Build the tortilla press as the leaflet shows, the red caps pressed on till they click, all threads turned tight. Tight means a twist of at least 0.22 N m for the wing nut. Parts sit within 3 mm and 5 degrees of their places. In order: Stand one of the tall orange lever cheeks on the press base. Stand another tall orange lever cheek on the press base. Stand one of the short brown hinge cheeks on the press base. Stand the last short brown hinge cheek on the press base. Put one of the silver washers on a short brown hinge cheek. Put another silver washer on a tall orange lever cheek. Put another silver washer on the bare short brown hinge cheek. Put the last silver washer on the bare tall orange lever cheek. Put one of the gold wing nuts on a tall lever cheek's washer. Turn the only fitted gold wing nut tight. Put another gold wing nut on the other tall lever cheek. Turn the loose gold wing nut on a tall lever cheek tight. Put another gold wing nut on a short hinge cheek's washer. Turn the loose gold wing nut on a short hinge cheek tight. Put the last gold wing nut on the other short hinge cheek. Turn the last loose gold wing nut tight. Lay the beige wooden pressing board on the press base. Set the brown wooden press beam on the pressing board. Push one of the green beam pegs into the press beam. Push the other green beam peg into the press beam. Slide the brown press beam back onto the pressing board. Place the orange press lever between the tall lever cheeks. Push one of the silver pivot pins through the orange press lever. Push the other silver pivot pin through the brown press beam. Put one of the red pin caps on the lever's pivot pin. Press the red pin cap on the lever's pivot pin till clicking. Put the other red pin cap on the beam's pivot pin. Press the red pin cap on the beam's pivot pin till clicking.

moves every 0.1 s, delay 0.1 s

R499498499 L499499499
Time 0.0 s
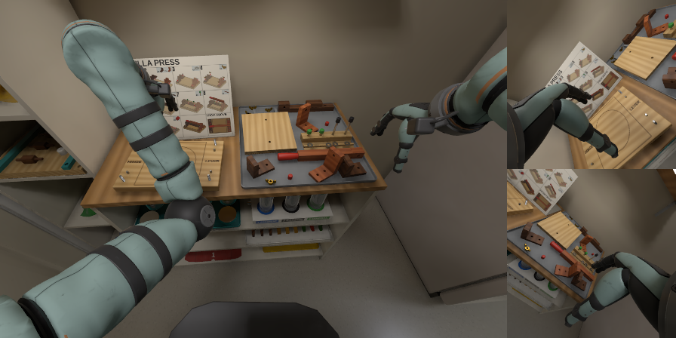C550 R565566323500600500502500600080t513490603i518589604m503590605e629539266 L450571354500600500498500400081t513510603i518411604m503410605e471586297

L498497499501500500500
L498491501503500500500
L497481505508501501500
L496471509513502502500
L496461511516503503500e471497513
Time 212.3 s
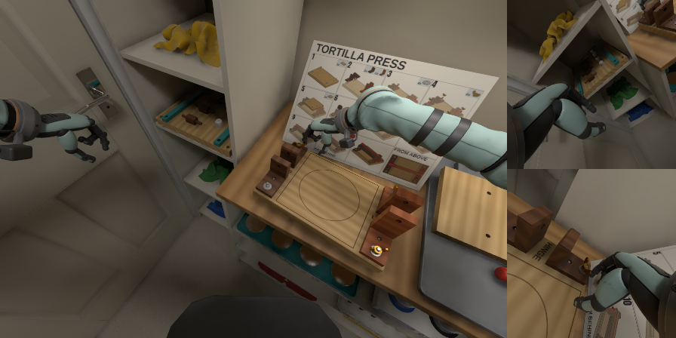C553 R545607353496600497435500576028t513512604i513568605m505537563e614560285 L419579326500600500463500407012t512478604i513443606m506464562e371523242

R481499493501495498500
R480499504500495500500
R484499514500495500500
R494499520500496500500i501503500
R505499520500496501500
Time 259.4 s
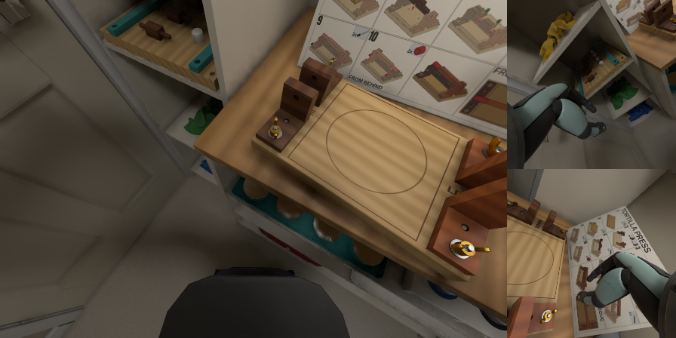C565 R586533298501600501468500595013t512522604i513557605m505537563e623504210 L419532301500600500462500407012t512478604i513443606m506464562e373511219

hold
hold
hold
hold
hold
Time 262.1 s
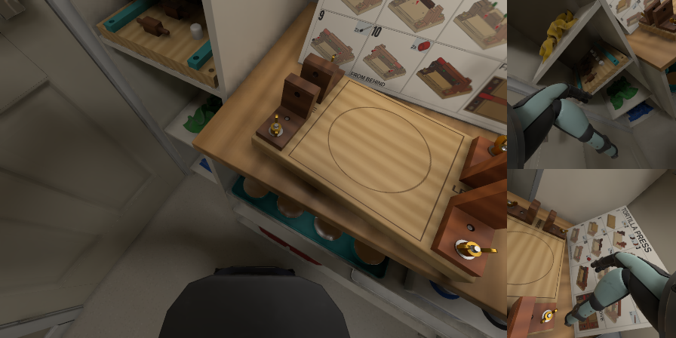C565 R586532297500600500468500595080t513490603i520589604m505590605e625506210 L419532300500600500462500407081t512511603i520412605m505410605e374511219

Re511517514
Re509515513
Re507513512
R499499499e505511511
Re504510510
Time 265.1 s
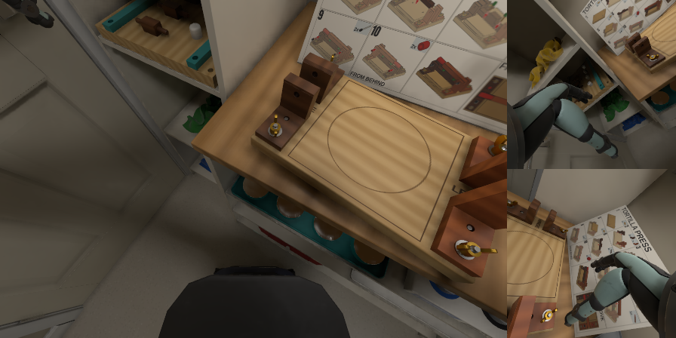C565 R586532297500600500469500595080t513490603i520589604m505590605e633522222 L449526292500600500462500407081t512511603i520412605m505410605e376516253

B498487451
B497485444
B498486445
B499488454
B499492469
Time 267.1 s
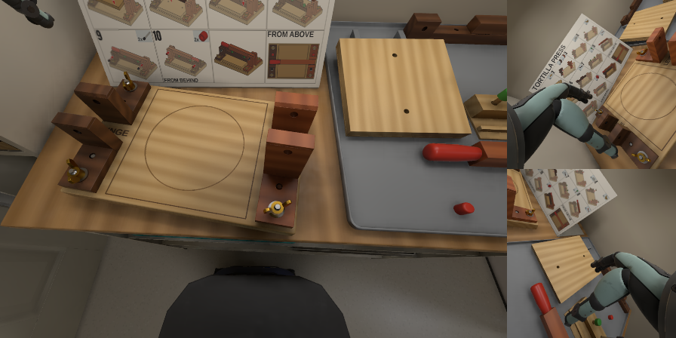C565 R586532297500600500469500595080t513490603i520589604m505590605e633522222 L449526292500600500462500407081t512511603i520412605m505410605e376516253

hold
hold
R499496498e500496499 L499496498
R500490497e498484494 L500490497e500490496
R500482497501500500500e498472490 L500483496501500500500e500481492
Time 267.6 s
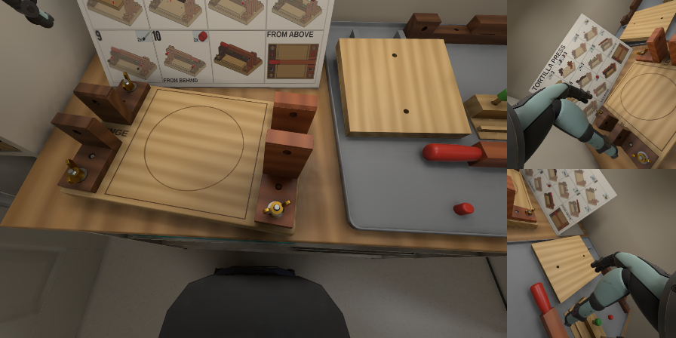C565 R586532297500600500469500595080t513490603i520589604m505590605e632522222 L449526292500600500462500407081t512511603i520412605m505410605e376516253

R500477496e497464489 L500477496e500475490
R499473496501500500500e497463491 L500473497501500500500e501473493
R499472498e498466496 L500472498e502475496
R500476501e498469497 L500476500e501476495
R500480501e499472497 L500480501e501478495
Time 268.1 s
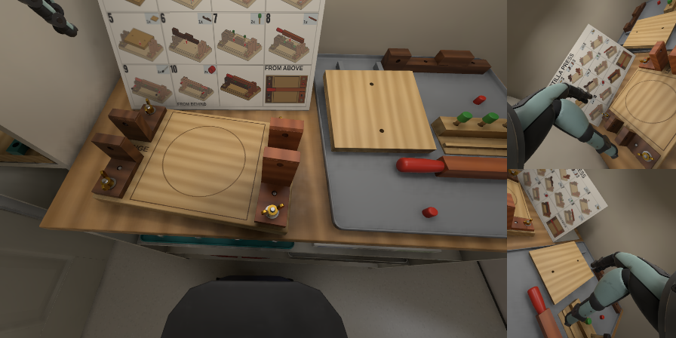C561 R586533304500600502468498595080t513490603i520589604m505590605e631519225 L449527299500600502462501407081t512511603i520412605m505410605e377517257

R500480499e499474498 L500480500e501478495
R500481498e499474497 L499481499e500478494
R499480499e499474498 L499480498e501478495
R499479500e499475500 L500479499e501478496
R500481500e500477500 L500481500e501479496
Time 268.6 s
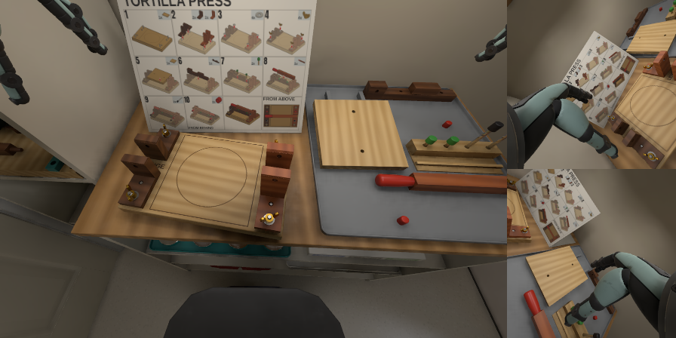C557 R586537313500600502468499595080t513490603i520589604m505590605e631518231 L449531308500600501462501407081t512511603i520412605m505410605e377519261

R500481500e500478500 L500482500e501479496
R500480500e500478501 L500480500500500500500e501479496
R500481500e500479502 L499481500e501480497
R500483500499500500500e500481503 L499483500e501481497
R499487500e500483502 L500487501500500500500e501482497
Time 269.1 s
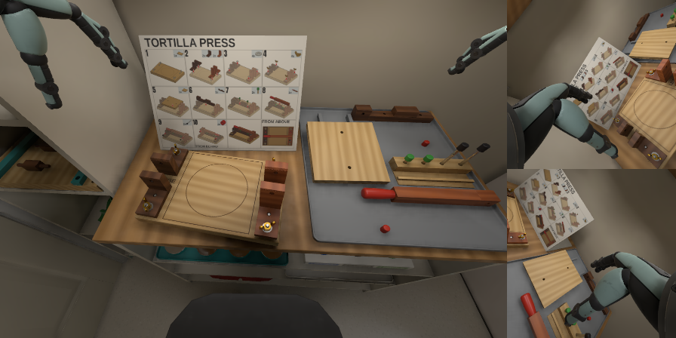C554 R586541321500600501468499595080t513490603i520589604m505590605e631520238 L449534316500600501462501407081t512511603i520412605m505410605e378520266

R499493500e501489502 L500493501499500500500e500487498
R500497500
R500500500
hold
hold
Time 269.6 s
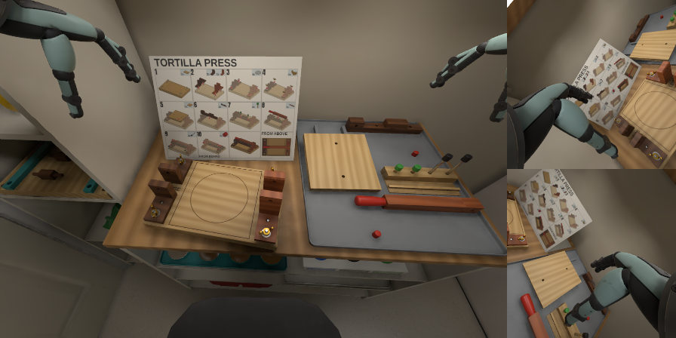C552 R586545325500600500468500595080t513490603i520589604m505590605e631522243 L449539320500600500462500407081t512511603i520412605m505410605e378522268

hold
L500511497502506500500
L500526497504513500500
L500539497505520499500
L500549497506525499500
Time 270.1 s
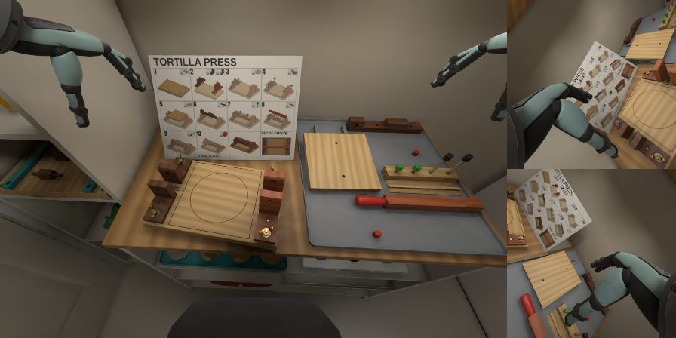C552 R586545325500600500468500595080t513490603i520589604m505590605e631522242 L449544319500600503454502411081t512511603i520412605m505410605e375524265

L500553497507526498500
L501550497507525497500
L501540497505520497500
L500527498504514498500
L500513499502508499500
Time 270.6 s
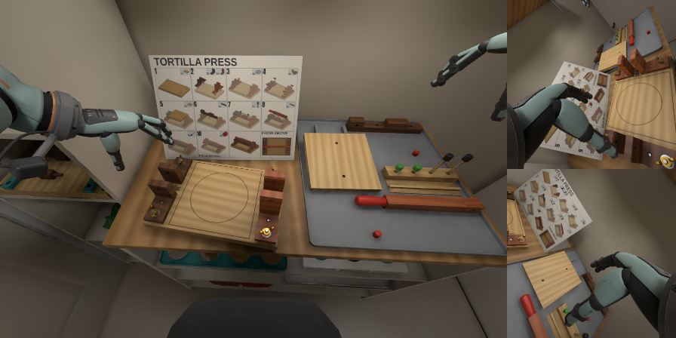C552 R586544325500600500468500595080t513490603i520589604m505590605e631522242 L450572319507599513420513441081t512511603i520412605m505410605e370532255

L500503499
hold
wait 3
L500498499
hold
hold
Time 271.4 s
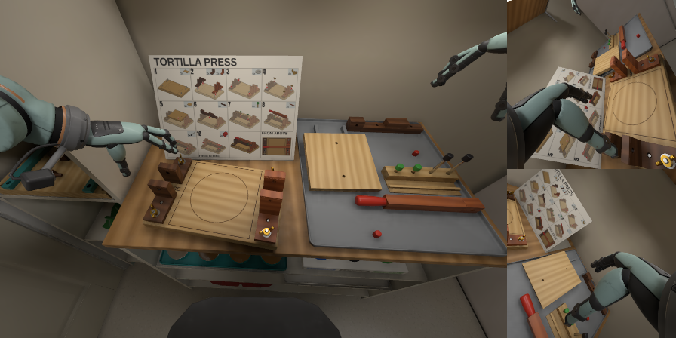C552 R586544325500600500468500595080t513490603i520589604m505590605e631522242 L450575319509599514416515447081t512511603i520412605m505410605e370534255

B499500496
B498498484
B496496468
B493495453
B491495442
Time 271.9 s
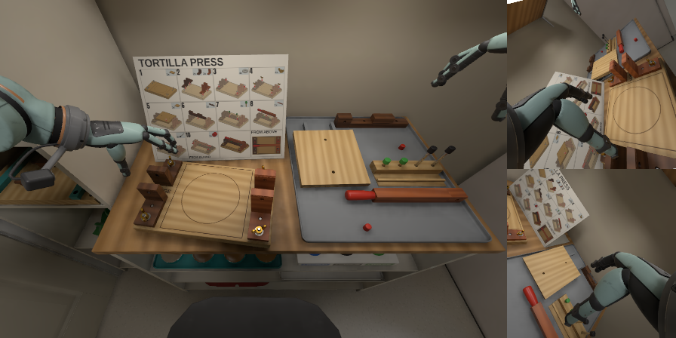C552 R586544325500600500468500595080t513490603i520589604m505590605e631521245 L450576319509599514416515447081t512511603i520412605m505410605e370534252

R502498497 L502497497 B491494436
B491493435
B491494439
B492495447
B494496460
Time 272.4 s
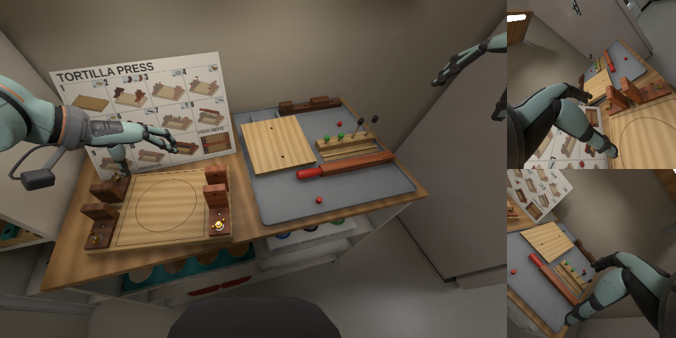C552 R586545325500600501468499595080t513490603i520589604m505590605e630522246 L450575319509599514416515447081t512511603i520412605m505410605e369534253

B496497476
hold
hold
hold
hold
